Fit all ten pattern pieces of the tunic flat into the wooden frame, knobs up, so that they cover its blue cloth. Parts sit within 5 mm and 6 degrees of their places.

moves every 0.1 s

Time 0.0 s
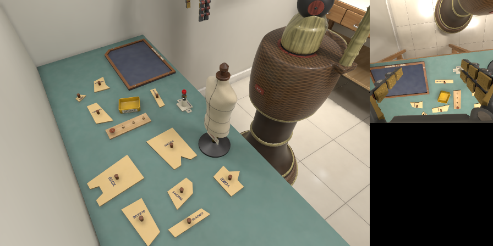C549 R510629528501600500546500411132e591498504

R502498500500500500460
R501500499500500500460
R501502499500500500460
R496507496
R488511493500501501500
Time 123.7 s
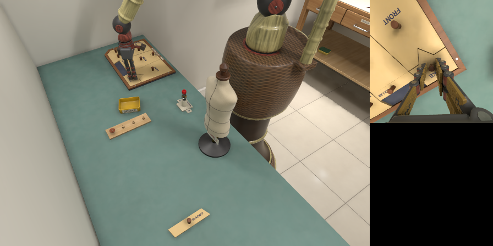C549 R428704515502600499500499400024e493553509

R501497500
R501492499
R502485498
R505478491500501501500
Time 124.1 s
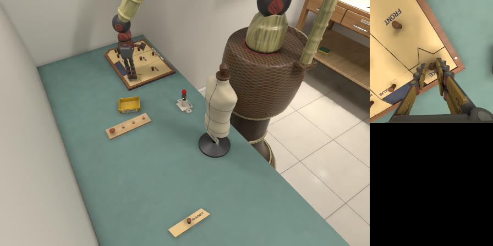C549 R428702515502600499500499400024e494551509

R509476482500501500506
R515480465500502500500
R520487451500502500500
R525494438500503500500
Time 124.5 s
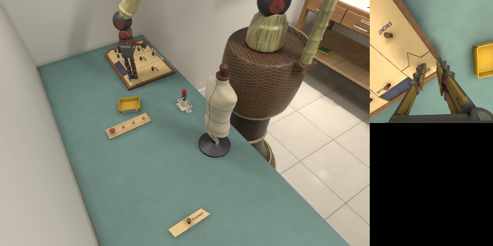C549 R432695506501600499498499400025e499544501

R527497433500504499500
R528498430500507499500
R528498430499508500500
R529499430499510500500
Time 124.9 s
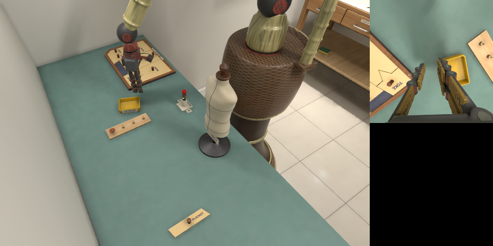C549 R442694480502600501491501400030e504540486

R529499430499511500500
R529499429499512500500
R528498429499514500500
R528498430499515500500
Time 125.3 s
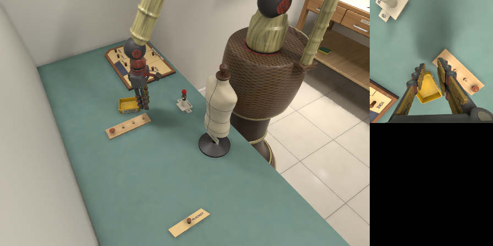C549 R453694452501600501476501403030e510538470

R528498430499516499500
R528499430499516499500
R527499430499516500500
R527499431498516500500
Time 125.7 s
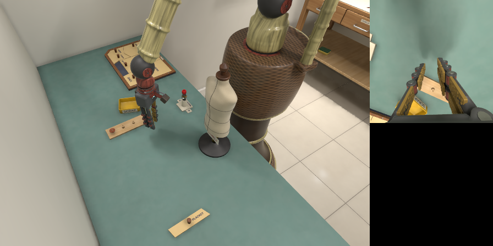C549 R464694424501600501456501410030e516539453

R528498431498517500500
R527498431499517500500
R528498431499516499500
R527499431499514499500
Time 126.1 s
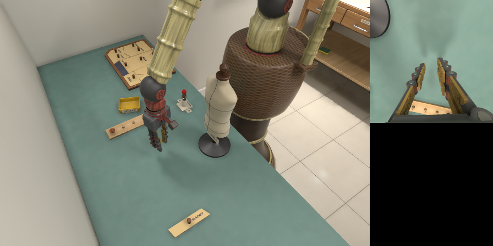C549 R476695393501600501435501424030e523543438

R527498431499513500500
R527498431499512500500
R528497431499511500500
R528498432499509500500
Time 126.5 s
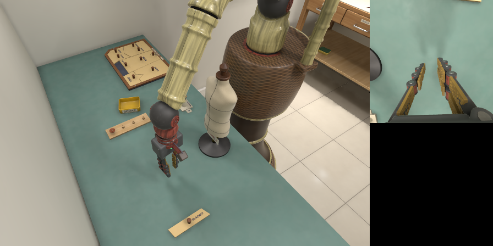C549 R486694365500600501423501436030e531550424

R528498432498507500500
R527498433498506500500
R525498436499504499500
R522498446499503499500
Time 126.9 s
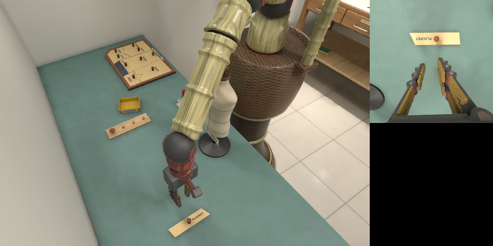C549 R497695337500600501418501443030e537561411

R517499458
R511501475
R505504488
R502507498
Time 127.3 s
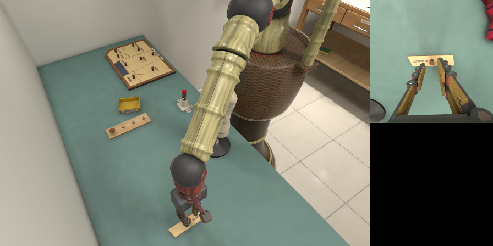C549 R502696325501600501417501444030e540569405

R500508501
R500506502
hold
hold
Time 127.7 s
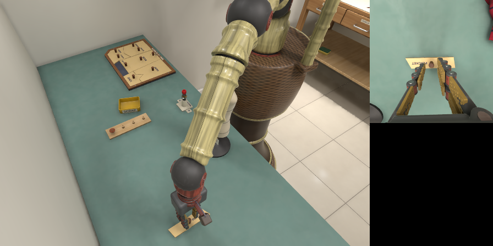C549 R502699324501600500417501444030e540571404

hold
hold
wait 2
R500498503
R500498504
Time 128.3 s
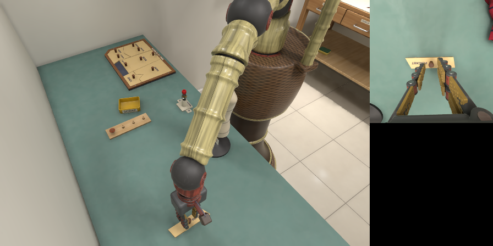C549 R502699325501600500417501444030e540571405

hold
hold
hold
R501504501500501501500
R501511501
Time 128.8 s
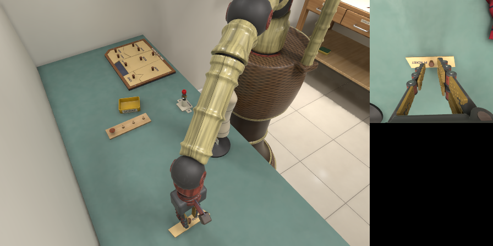C549 R502699325501600500417501445030e540571405

R501515502
R500512502500500500477
R500506501
R501502502
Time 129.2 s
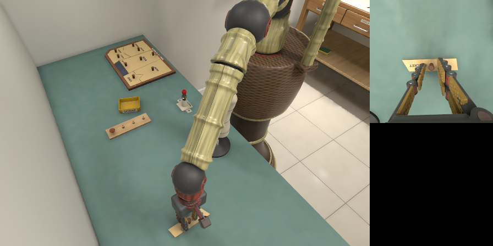C549 R502705325500600501417501445030e540575403

hold
hold
R500498501
Re497506496
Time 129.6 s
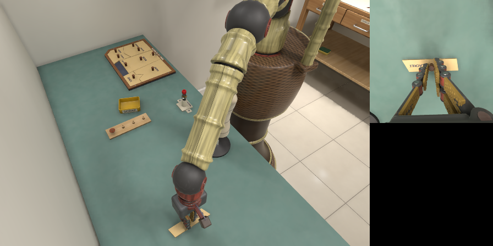C549 R502705325500600501417500445013e540575403

hold
hold
hold
R501492502
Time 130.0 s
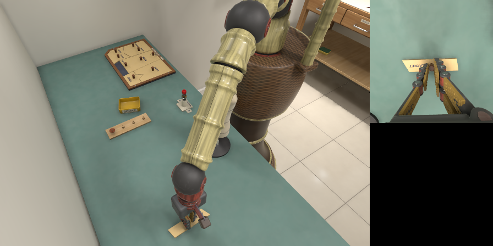C549 R502705325500600501417500445012e539575403

R500485504
R497475509
R493470519
R486470534500498500500
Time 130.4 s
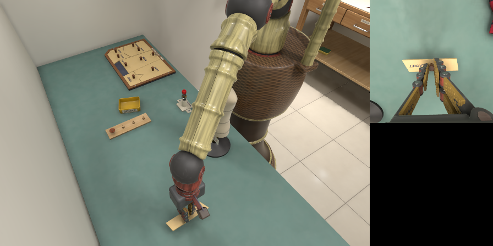C549 R500696329500600500417500445012e539567406

R480475548500497500500
R473484560500495500500
R471493566501494499500
R470498569501492499500
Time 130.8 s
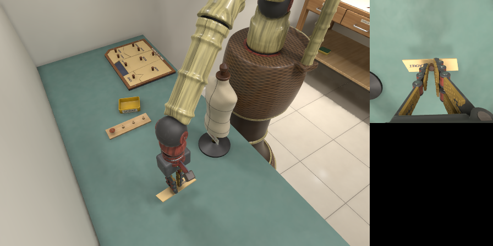C549 R489691353501600499421500439012e534553418

R470499569501490500500
R470498569501488501500
R470498569501486501500
R470498569501484501500
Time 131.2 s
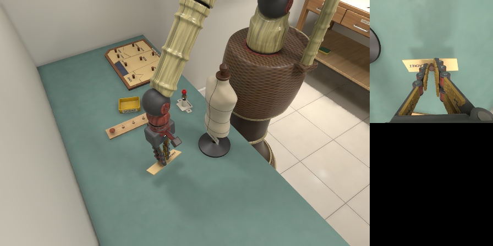C549 R477691380500600499433500426012e526545432

R469498569501483500500
R470499570501481500500
R469498569501480500500
R470499569501479501500
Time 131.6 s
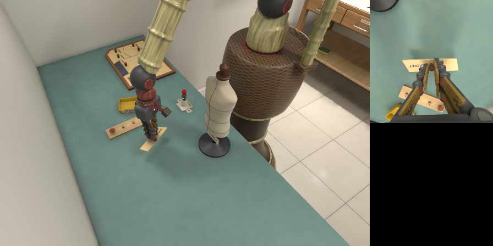C549 R467691404501600499451500413012e519540446

R470498569501479501500
R469498569501479501500
R470498569501478500500
R469499569501478500500
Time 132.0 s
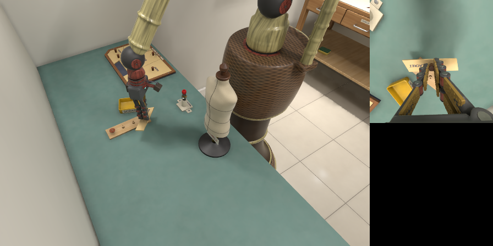C549 R453691434501600499483500402012e511538461

R469499569501478501500
R469499569501479501500
R470498569501479501500
R469498569501480500500
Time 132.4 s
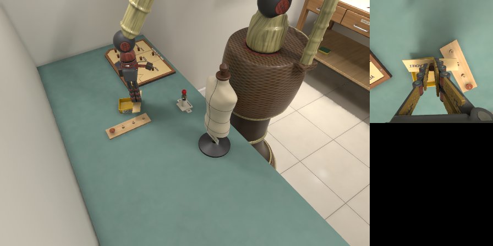C549 R442691458501600499508499400012e505539476

R470498569501480500500
R469499569501481501500
R469498569501483501500
R469498568501485501500
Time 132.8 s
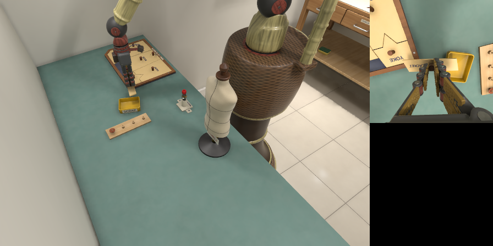C549 R429691489501600499536499407012e499543492

R470498568501487501500
R470498568501489501500
R470498567501490500500
R470498566501492500500
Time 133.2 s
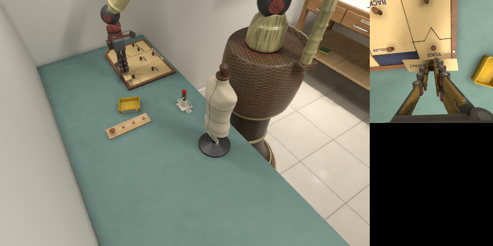C549 R417691516502600499550498413012e493549507

R472498563501494501500
R477500554
R483502541501498501500
R490510524
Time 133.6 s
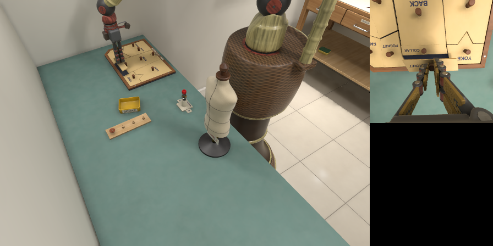C549 R408693535502600499553498415012e489558519

R495516512
R499518503
R500514500
R501506499
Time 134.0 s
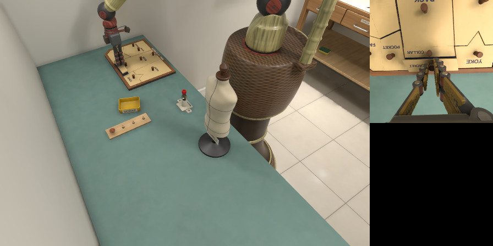C549 R406700538501600500554499416012e487564521

hold
hold
hold
R501498499
hold
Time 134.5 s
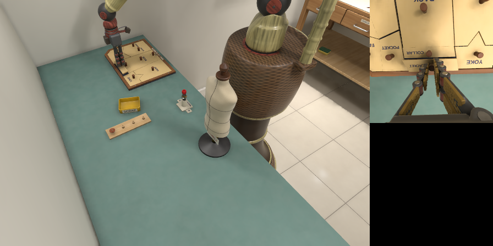C549 R407700538501600500554499416012e487564521

hold
R502498498
R502498497
hold
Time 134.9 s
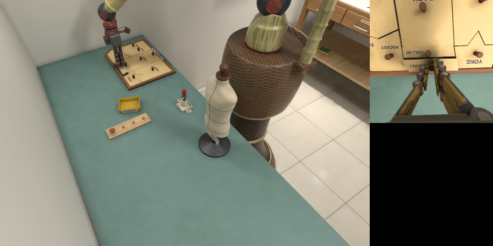C549 R407700537501600500554499416012e487564520

hold
hold
R501499500
R501501501
R501503500
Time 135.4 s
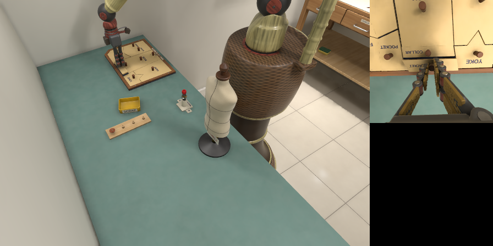C549 R407701537501600500554499416012e487565520

R502503500500499501500
R502503499
R502503500
R501502500
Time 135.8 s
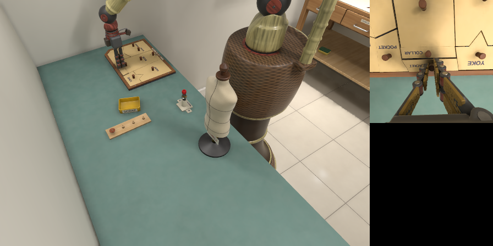C549 R407703537500600500555500416012e486566520

R501500500
hold
R502498499
hold
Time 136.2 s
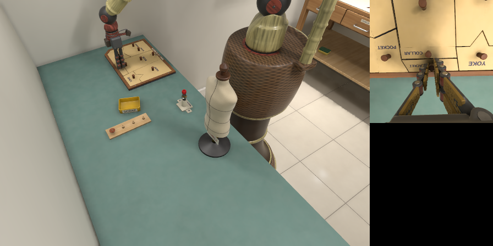C549 R407704537500600500555500416012e486566521

hold
hold
R501499500500500500512
hold
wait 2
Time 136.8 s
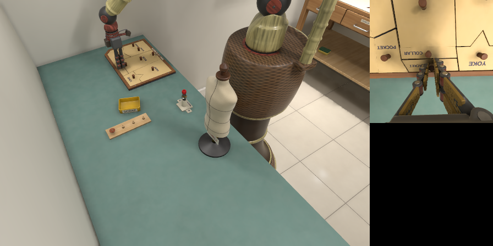C549 R407704537501600500555499416013e486567521

hold
hold
hold
hold
R502492499
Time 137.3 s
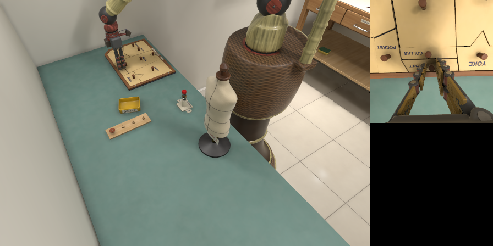C549 R407704537501600500555499416024e486567521

R502485499
R501473500
R502466500500500500540
R505458499500500500540
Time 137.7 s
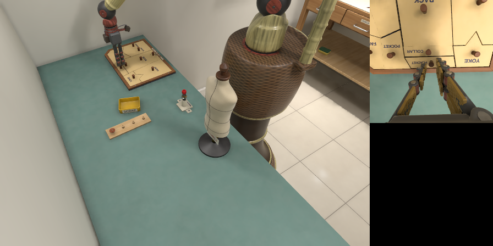C549 R407698537500600500555500416024e488561520

R512455497500500499540
R523452495500500499540
R532452494500500500540
R533456494500500500540
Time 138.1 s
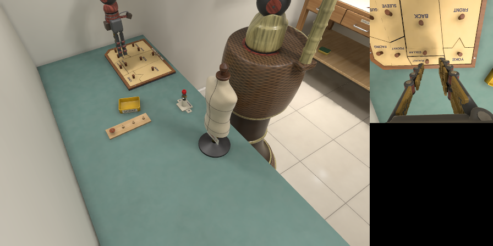C549 R414678536500600500555500416042e497544518

R527461495500500499540
R516472497500500498540
R507481498500500499540
R502491499499500499533
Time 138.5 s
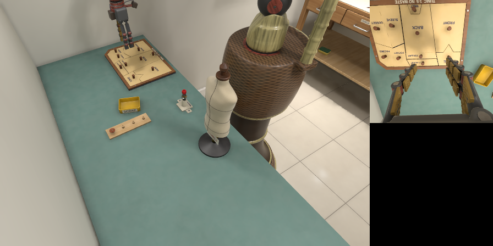C549 R421666535501600500555500416077e504534517

hold
hold
hold
hold
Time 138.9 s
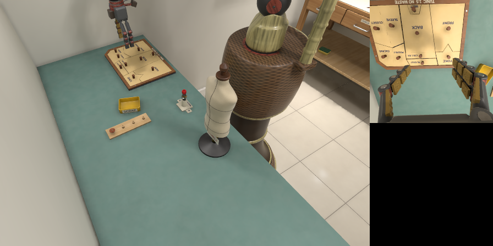C549 R421665535501600499555499416101e504534517

hold
R502498500
hold
hold
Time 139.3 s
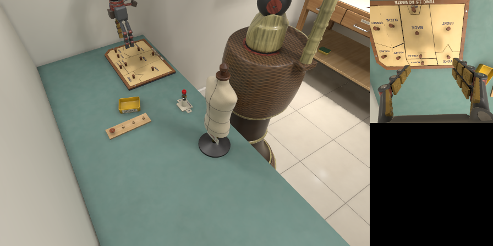C549 R421665535501600499555499416101e505534517

hold
hold
hold
hold
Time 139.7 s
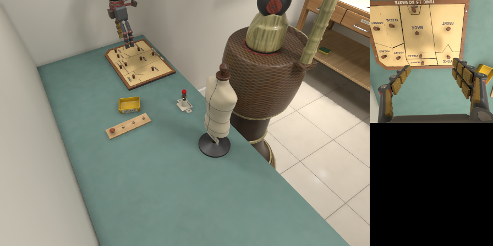C549 R422665535501600499555499416101e505534517

done
